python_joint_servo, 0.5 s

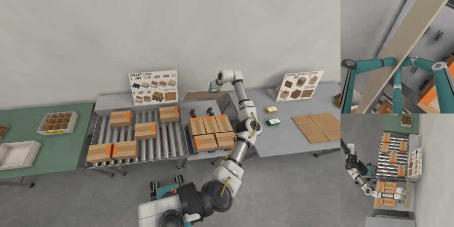R joints 93 54 -75 49 -100 79 -1, 747 -518 247, 38 -4 -93, -92 9 -38, 0, tips 0 -8 199, 3 4 199, -5 3 199. Torso joints 348. Base. Head -12 57. Camera 81 -25 1065, 53 -11 -84, -21 -98 0
arm.servo_j([1.623, 0.947, -1.306, 0.853, -1.750, 1.387, -0.013])
arm.gripper.move(0.000)
arm.move_thumb(0.000, -0.008, 0.199)
arm.move_index(0.003, 0.004, 0.199)
arm.move_middle(-0.005, 0.003, 0.199)
torso.move(0.348)
base.move(0.000, 0.000, 0.000)
head.move(-0.209, 0.993)

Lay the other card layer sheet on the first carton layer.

arm.servo_j([1.694, 1.037, -1.291, 1.015, -1.751, 1.502, 0.054])
arm.gripper.move(0.009)
arm.move_thumb(0.000, 0.005, 0.194)
arm.move_index(-0.013, -0.007, 0.191)
arm.move_middle(0.012, -0.007, 0.192)
